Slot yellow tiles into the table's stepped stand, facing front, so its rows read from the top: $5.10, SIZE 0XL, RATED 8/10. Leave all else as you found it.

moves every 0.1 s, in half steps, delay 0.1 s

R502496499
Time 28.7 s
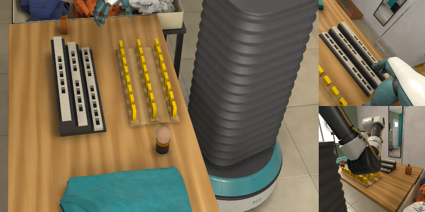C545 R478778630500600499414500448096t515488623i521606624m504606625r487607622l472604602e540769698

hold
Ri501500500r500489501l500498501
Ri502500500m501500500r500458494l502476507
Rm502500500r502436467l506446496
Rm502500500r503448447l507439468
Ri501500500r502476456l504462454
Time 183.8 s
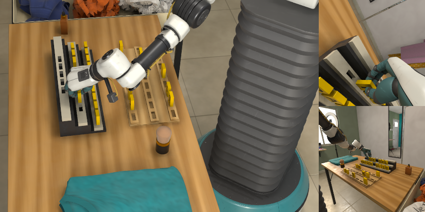C545 R452810568488589545403499477006t515536624i524557625m507557626r490543556l478541551e541744602

R502496501t501512496
Rt500506498i499497499m500497498
R502498501t500499500i500501500m500501500
Rt500498500i500503500m500503500
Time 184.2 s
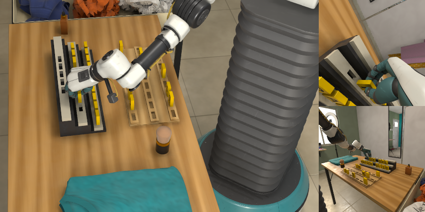C545 R452810568488589545403499477007t515535624i524557625m507557626r490543556l478541551e541744601

R502496501t500496500i500505500m500504500
Rm500504500
R502492501i500502500m500504500r500499502l500499501
R502484501r500498504l500499504
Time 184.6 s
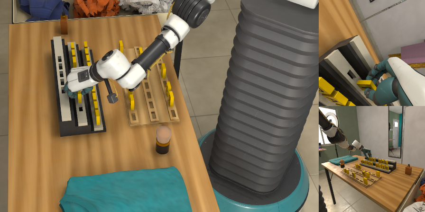C545 R452810568488589545403499477013t515532624i524561625m507560625r490543556l478541551e541744601

R505476503t500498500i500502500m499503500r500496505l501498506
R505454503500498500500r500498506
R506438509500492500500r500500504l501500502
R509440520498480501500r500501503l500500502
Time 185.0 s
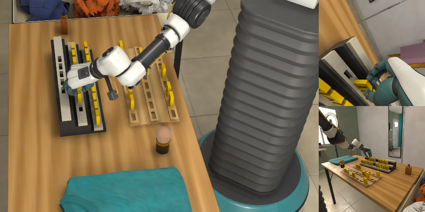C545 R452806568488589545403499476019t515530624i524563625m506565626r490540561l478539556e541746604

R516458531498468499500r500500502
R521478542497456497500r500500502l500499502
R523494548495448497500i500501500r500500502l500500502
R527504555495442497500l501500501
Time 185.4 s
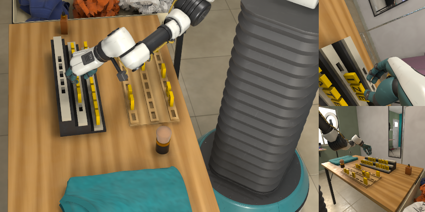C545 R454797574480589540410499456020t514529624i524564625m506565626r490540564l478539558e543755621

R527506557495438495500
R528506561494432493500
R529508563494430493500
R529508565496428493500
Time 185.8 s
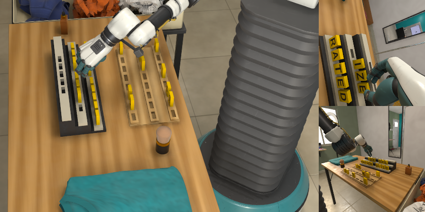C545 R458799583469591527433500426021t514529624i524565625m506565626r490541566l479539559e542755652

R526508561496430491500
R522506554496440491500
R518504545498450492500
R514504540500456494500
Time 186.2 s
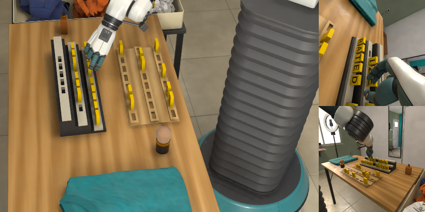C545 R464802596465593508478500402021t514529624i524565625m506565626r490541566l479539559e532735679

R511502536500462494500
R511502534501464496500
R510502530501466496500
R512502532501466496500
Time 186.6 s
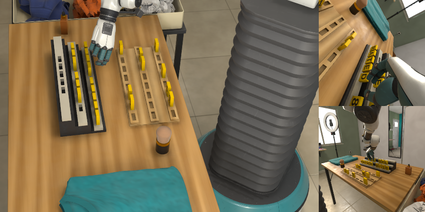C545 R467803605468595496512500401021t514529624i524565625m506565626r490541566l479539559e523718684

R515502533501460496500
R517502535502456493500
R520502536502454493500
R523506550504442493500
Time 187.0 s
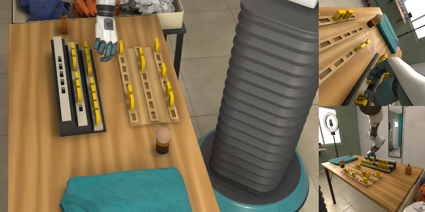C545 R469805612473596489539501408021t514529624i524565625m506565626r490541566l479539559e519710682

R527510565504424493500
R532512576506410492500
R536514584511402493500
R537516586513400495500
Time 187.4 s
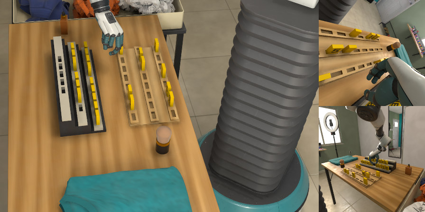C545 R474807622483597482574500433021t514529624i524565625m506565626r490541566l479539559e520718678

R538516581514402496500
R533512572514412498500
R523506550510440499500
R515502527506468500500
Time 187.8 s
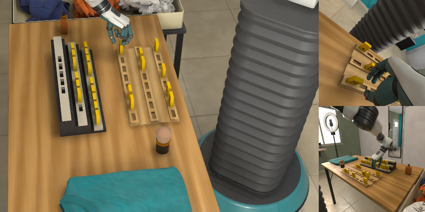C545 R482811641500599483600500503021t514529624i524565625m506565626r490541566l479539559e522727673

R507500511504486501500
hold
hold
hold
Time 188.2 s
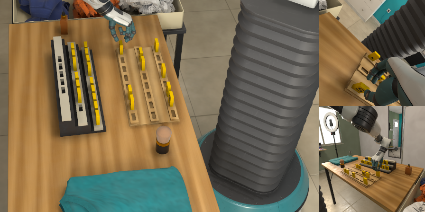C545 R483811645503599486598500518021t514529624i524565625m506565626r490541566l479539559e523729673

hold
R504496499
hold
R503498497
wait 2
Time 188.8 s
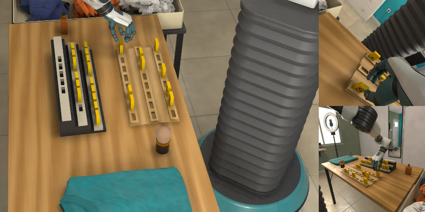C545 R483812645503599486598500518021t514529624i524565625m506565626r490541566l479539559e523729673

hold
R502504499
R502514499t501505500i500496500m500494499
R502522499
R503522497m500495500
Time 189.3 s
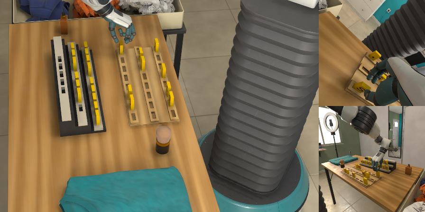C545 R483814645503599486598500518019t515530624i524564625m506564625r490541566l479539559e524731671

R503518497t500504500i500496500m500496500
R504508499t500504500i500496500m500496500
R502502499t500504500m500495500
R504498499t500499500i500496500m500501500
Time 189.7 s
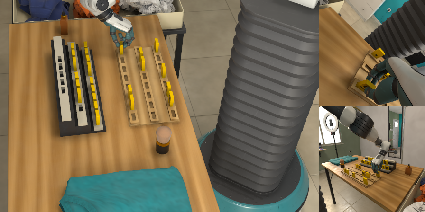C545 R483818645503599486598500518009t515535625i524559625m506558625r490541566l479539559e525735668

Rt500504499i500499500m500499499
Rt501509497i499498499m500497498r500500499l500500499
R502494499t501515495i499497498m500494497r500500497l500500497
R502488499i499495498m500493497
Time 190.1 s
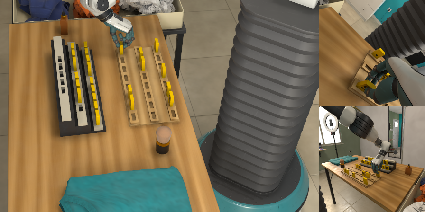C545 R483818645503599486598500518008t515535625i524558625m506558625r490541566l479539559e525735668

R502480499i499494498r500500497
R502466499500502500500r500500497l501501498
R501458496500506500500l501501498
R496460478500520500500r500500497l501501498
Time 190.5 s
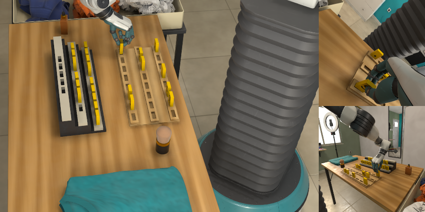C545 R483815645503599486598500518006t515537624i524558625m507558625r490540562l479540556e524732670

R491466457500542500500r500500497l500500498
R480466429500572500500
R471460404500598500500r499501497l500500498
R467456389498612499500
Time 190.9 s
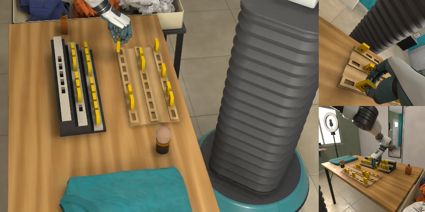C545 R480808636498599487599500488006t515537624i524558625m507558625r491540559l479540553e521726673

R467454387498614499500
R470460398498602501500t501512496r500501499l500501499
R476466413498588501500
R478470423496578501500
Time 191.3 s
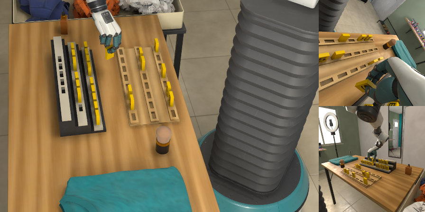C545 R473800614490599492563500422006t515537624i524558625m507558625r490541557l479541552e518716677

R480472431496570501500r500502499
R482476439499560502500
R483478442499556502500
R483478442499556502500
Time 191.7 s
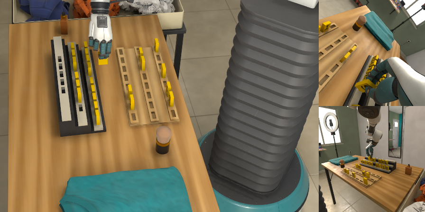C545 R469795600487599497516499401006t515537624i524558625m507558625r490543556l478541551e518714679

R483476440499558502500
R482476439499560502500
R480474431499566502500
R477472427499572502500
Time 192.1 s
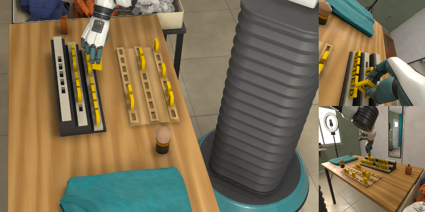C545 R465790589487599502475499403006t515537624i524558625m507558625r490543556l478541551e524730674

R474470422501578504500
R473470418501582504500
R475470418501582502500
R478470421501578502500
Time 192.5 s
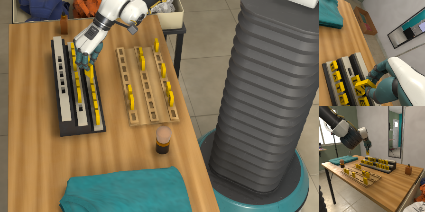C545 R460786575489599507434498425006t515537624i524558625m507558625r490543556l478541551e533750647

R481480435502566501500
R487500452503548503500
R495536472503528503500
R501570489502512501500
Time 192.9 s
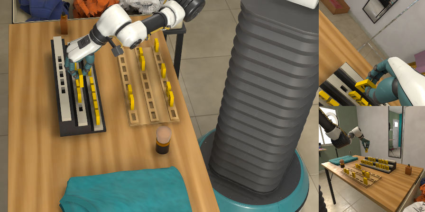C545 R455782560493599512405497470006t515537624i524558625m507558625r490543556l478541551e538750616

R502590499
R502590501
R502564501
R504534501
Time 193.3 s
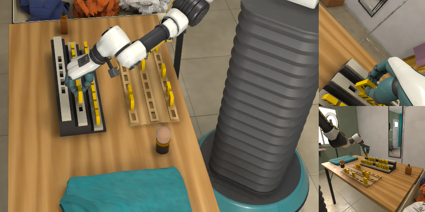C545 R455799558494599513403497475006t515537624i524558625m507558625r490543556l478541551e541750612

R504510501
hold
R502496501
hold
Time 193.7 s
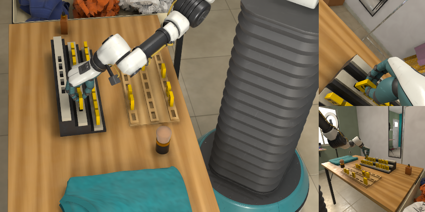C545 R455804558494599513403497475006t515537624i524558625m507558625r490543556l478541551e542750611

hold
R502500501499502502500
R501502502
R501506502501502502500
R501502502
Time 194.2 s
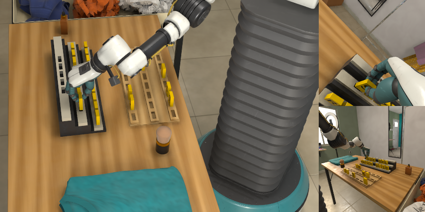C545 R454805558493599513403496476006t515537624i524558625m507558625r490543556l478541551e542751611

R504504501
R502504501
R502506501
R502506501
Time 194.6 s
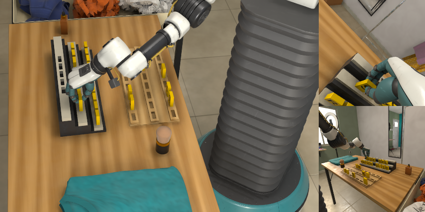C545 R454807559492599513403496476006t515537624i524558625m507558625r490543556l478541551e542750611

R504506501
R502506499
R502502499
hold
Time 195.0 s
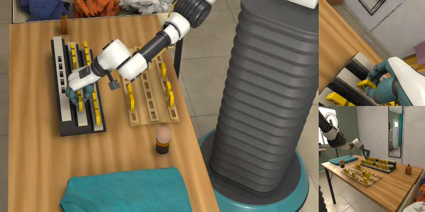C545 R454809559493599513403496476006t515537624i524558625m507558625r490543556l478541551e543750610

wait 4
R503494503
hold
hold
hold
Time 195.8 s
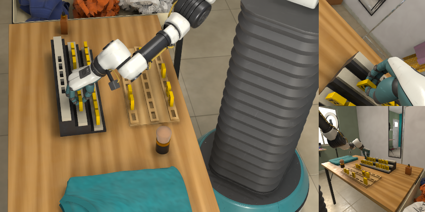C545 R454809559492599513403496476006t515537624i524558625m507558625r490543556l478541551e543750610

R502498501t501506498i499497499m499496498
Rt500499500i500499500m500499500
Rt500498500i500502500m500502500
Rt500496500i500505500m500505500
Rm500504500
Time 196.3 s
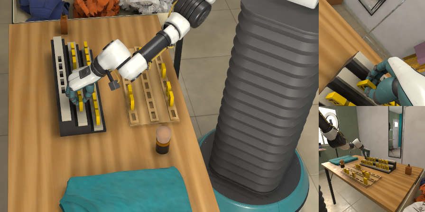C545 R454810559492599513403496476009t515534624i524559625m507558625r490543556l478541551e543750610

R502494501i500502500m500503500r500499501l500500501
R502486499r500498504l500500503
R502478501t500497500i500502500m500503500r500499503l500499503
R502466501r500498506l501498505
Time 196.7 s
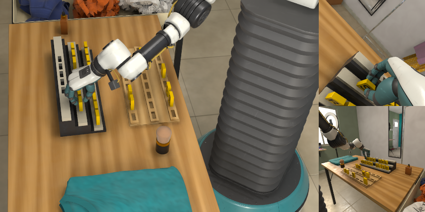C545 R454809559493599513403496476016t515532624i524563625m507562625r490543556l478541552e543750610

R504458501500496500500r500499504l500499503
R511466501502484499500r500500504l500500503
R520482505502466501500r500500502l500500502
R536496511507436502500r500500502
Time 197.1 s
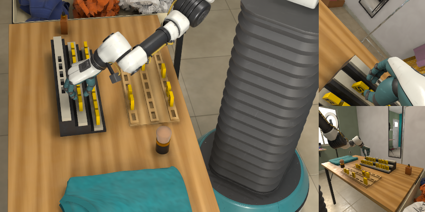C545 R455803559492599513404496474021t515529624i524565625m507565625r490541562l478540556e542751613

R550502516509408504500r500500502
R556506518510394506500r500500502l501500501
R556506518506392507500
R556506517504394507500r500499501
